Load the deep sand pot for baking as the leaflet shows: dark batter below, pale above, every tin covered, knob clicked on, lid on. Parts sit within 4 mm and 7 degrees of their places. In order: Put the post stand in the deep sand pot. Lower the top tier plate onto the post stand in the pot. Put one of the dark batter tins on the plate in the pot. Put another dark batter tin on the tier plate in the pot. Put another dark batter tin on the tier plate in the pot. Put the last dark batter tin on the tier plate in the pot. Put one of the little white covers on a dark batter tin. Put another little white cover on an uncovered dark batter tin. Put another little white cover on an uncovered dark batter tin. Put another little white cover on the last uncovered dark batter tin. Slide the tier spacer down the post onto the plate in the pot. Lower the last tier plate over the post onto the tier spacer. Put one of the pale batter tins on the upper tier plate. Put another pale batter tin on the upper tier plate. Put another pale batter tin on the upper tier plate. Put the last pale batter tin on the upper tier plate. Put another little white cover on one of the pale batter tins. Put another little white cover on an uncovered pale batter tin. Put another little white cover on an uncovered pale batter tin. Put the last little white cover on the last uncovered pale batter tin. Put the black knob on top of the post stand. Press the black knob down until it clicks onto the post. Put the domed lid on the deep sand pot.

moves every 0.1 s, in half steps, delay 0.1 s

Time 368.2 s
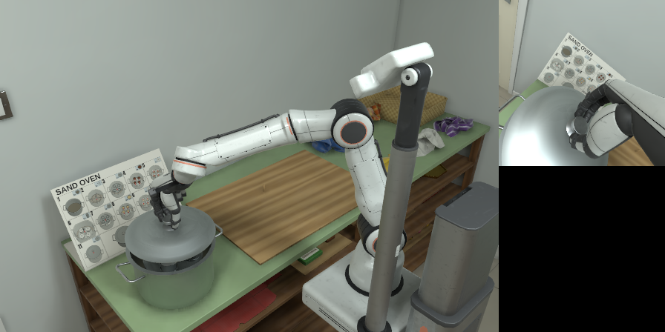C531 R432714529501600501438500579034t523539677i534594678m509594678r486561579l469559572e557625506

R504496502499500502500
hold
Rt500514497i499494499
hold
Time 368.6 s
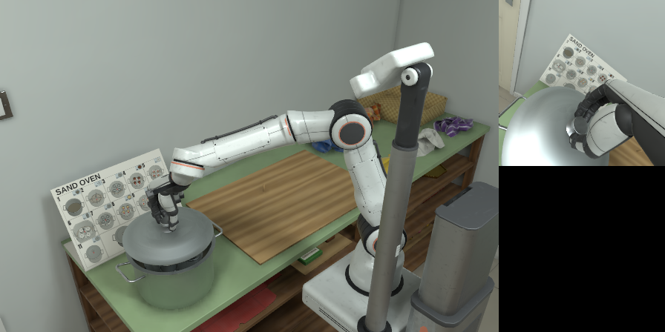C531 R432714529500600501438500579034t522539677i534594678m509594678r486561579l469559572e557625506

hold
R504496500
R506496501
R505496503
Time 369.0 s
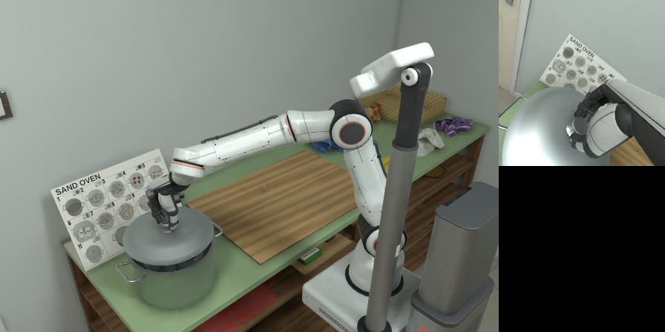C531 R432714529500600500438500579034t522539677i534594678m509594678r486561579l469559572e558624506

hold
hold
R503496499
R503508499
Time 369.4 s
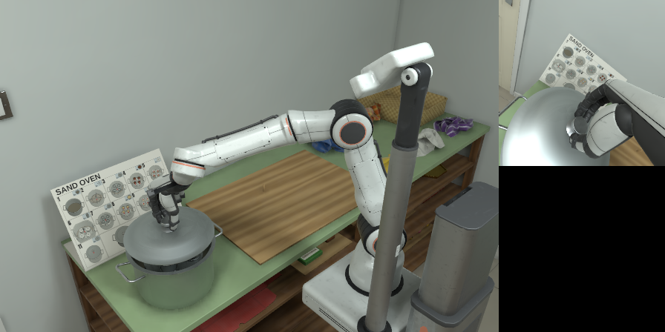C531 R432714530500600500438500579034t522539677i534594678m509594678r486561579l469559572e558624506

R505530498499500502500
R506542497497500501500
R505538498
R502524501
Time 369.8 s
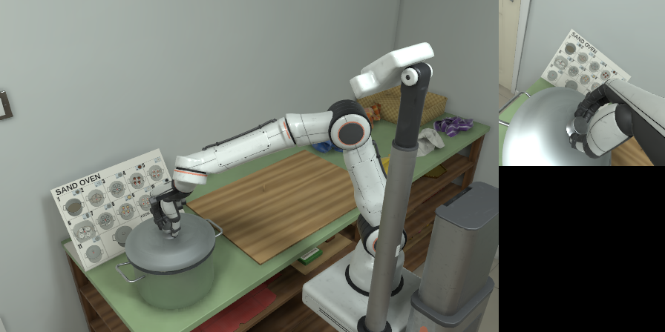C531 R433723529500600499438501579034t522539677i534594678m509594678r486561579l469559572e556625506

R502510501
hold
R503498499
hold
R503500499t500507498i499496499m500496499
Rt500501500i500499500m500499500
Rt500499500i500501500m500501500
Rt500499500i500502500m500502500
Rt500498500i500502500m500502500
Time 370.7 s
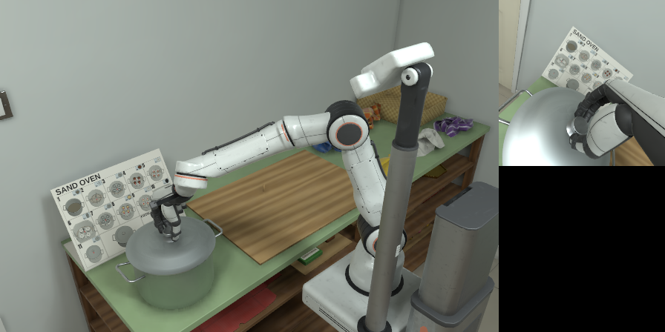C531 R433724529500600499438501579037t522537677i534596678m509596678r486561579l469559572e556625506

Rt500497500i500503500m500503500
Rt500492500i500507500m500507500r500499502l500499502
Rr500497509l501497508
Rt500496500r500499507l500499506
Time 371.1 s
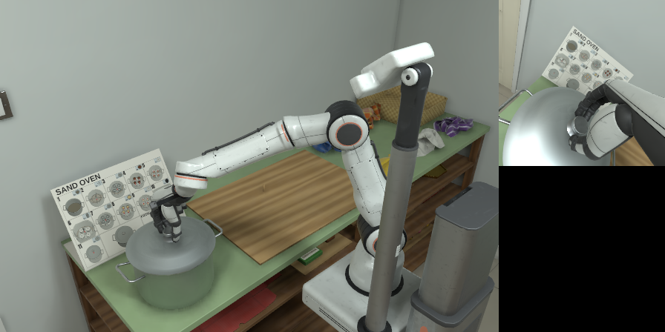C531 R433724529500600499438501579048t522532677i534601678m509601678r486560581l469558573e556625506

Rr500499504l500499503
Rr500500503l501498504
hold
Rr500500503l501499505
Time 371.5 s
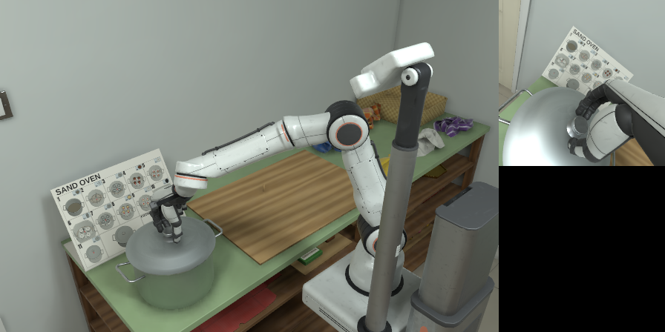C531 R433724529500600499438501579053t522530677i534604678m509603678r486558589l469555582e556625506

Rr500500503
Rr500500503
Rr500499502
Rr500499502
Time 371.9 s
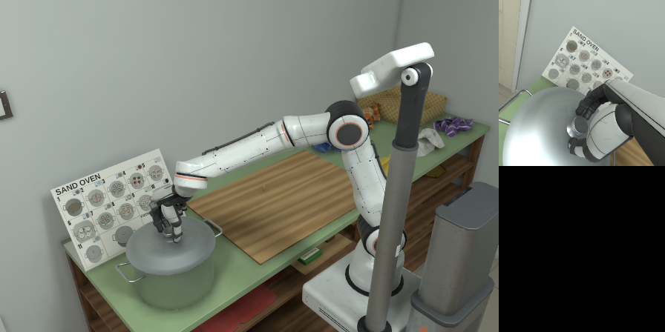C531 R433724529500600499438501579053t522530677i534604678m509603678r486558593l470555584e556625506

R504486502
R504462502
R512436499
R531420494
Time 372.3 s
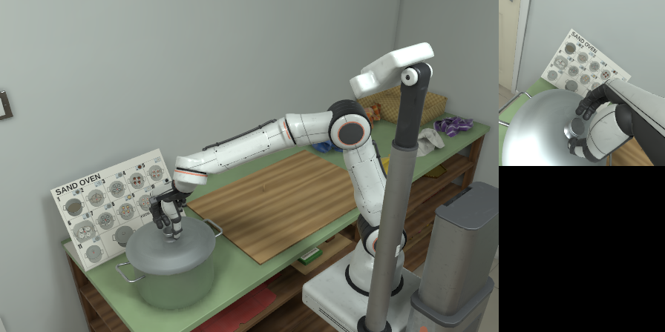C531 R433717529500600499438501579053t522530677i534604678m509603678r486557594l470555584e559624506

R553418490i499499500
R576428484
R591448483
R598462482
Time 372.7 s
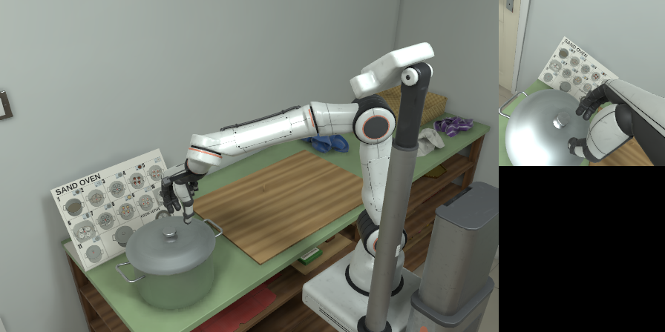C531 R448702526499600499438500579052t522530677i533603678m509603678r486557594l470555584e576620506

R593470482
R578476485
R552486491
R524494497
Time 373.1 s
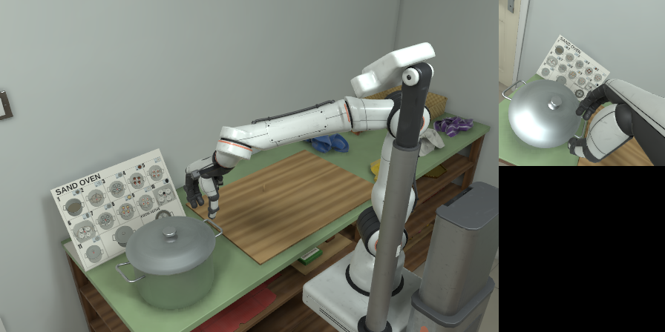C531 R464696522498600500438499579052t522530677i533603678m509603678r486557594l470555584e592619506

R507500499
hold
hold
hold
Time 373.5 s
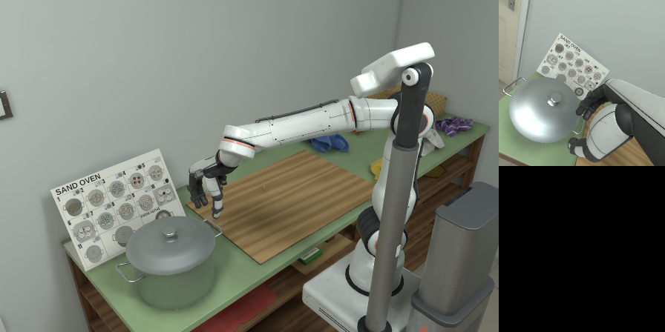C531 R465696522500600499438500579052t522530677i533603678m509603678r486557594l470555584e592619506

R504498502
hold
hold
hold
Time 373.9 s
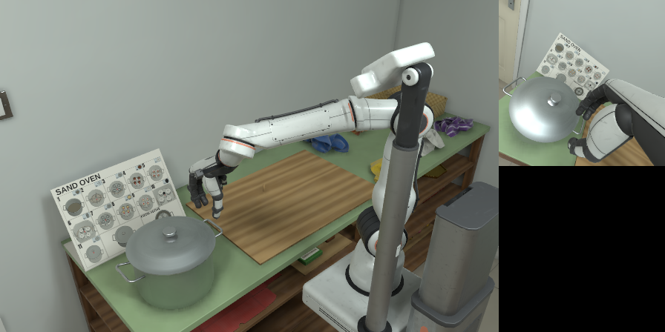C531 R465696522500600499438501579052t522530677i533603678m509603678r486557594l470555584e592619506

hold
hold
hold
hold
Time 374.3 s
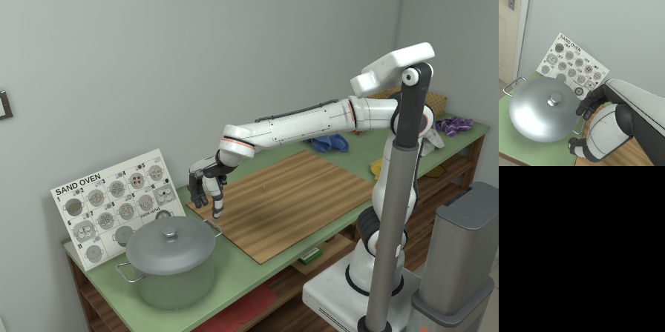C531 R465696522500600499438501579052t522530677i533603678m509603678r486557594l470555584e592619506

done
